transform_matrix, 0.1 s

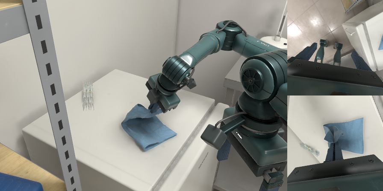R 450 -429 96, 16 -44 -88, -30 83 -47, 3. L 416 -5 233, 0 0 -100, 0 -100 0, 110. Camera 661 261 614, -21 -81 -54, -97 25 0
right matrix: -0.941 -0.297 0.163 0.450 -0.339 0.833 -0.437 -0.429 -0.006 -0.466 -0.885 0.096; gripper: 0.003
left matrix: 1.000 0.000 -0.001 0.416 0.000 -1.000 -0.001 -0.005 -0.001 0.001 -1.000 0.233; gripper: 0.110

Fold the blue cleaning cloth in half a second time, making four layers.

right matrix: -0.941 -0.282 0.188 0.441 -0.339 0.796 -0.502 -0.400 -0.008 -0.536 -0.844 0.067; gripper: 0.000
